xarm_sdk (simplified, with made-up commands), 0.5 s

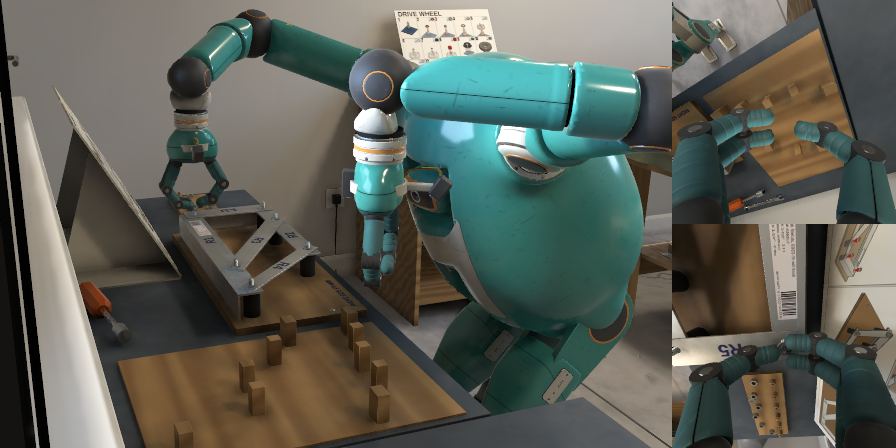R 513 -203 66, 1 0 -100, 100 -3 1, 5, tips 0 -13 130, 12 9 131, -12 10 131. L 430 403 137, 0 -1 -100, 51 86 -1, 19, tips 0 19 129, 12 -18 131, -12 -17 130. Base. Camera 830 1262 504, -36 -88 -30, -93 37 1
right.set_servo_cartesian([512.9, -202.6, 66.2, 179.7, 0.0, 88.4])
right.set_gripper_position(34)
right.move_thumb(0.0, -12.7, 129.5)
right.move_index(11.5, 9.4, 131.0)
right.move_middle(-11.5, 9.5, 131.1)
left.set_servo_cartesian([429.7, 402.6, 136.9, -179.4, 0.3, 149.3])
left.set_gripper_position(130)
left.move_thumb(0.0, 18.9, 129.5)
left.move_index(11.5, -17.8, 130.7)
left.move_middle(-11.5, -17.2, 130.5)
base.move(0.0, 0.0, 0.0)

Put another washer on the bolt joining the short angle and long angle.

right.set_servo_cartesian([512.8, -202.8, 53.8, 179.6, 0.0, 88.4])
right.set_gripper_position(0)
right.move_thumb(0.0, -9.0, 127.6)
right.move_index(11.5, 6.9, 129.4)
right.move_middle(-11.5, 7.0, 129.4)
left.set_servo_cartesian([429.6, 402.4, 137.0, -179.5, 0.3, 149.3])
left.move_thumb(0.0, 19.2, 129.3)
left.move_index(11.5, -17.5, 130.8)
left.move_middle(-11.5, -17.9, 130.6)
base.move(0.0, 0.1, 0.0)
